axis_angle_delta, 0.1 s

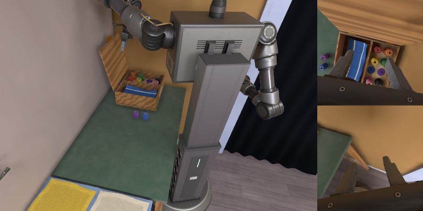R 341 -248 188, 68 13 -72, 20 -98 2, 50. L 509 385 397, 8 22 -97, 94 -34 0, 64. Base. Camera -757 387 969, 74 -16 -65, -16 -99 6

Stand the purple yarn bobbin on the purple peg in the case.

right position: 0.0 0.0 0.0
left position: -1.9 -2.5 -4.3; rotation: -0.89 0.32 0.32 2.5
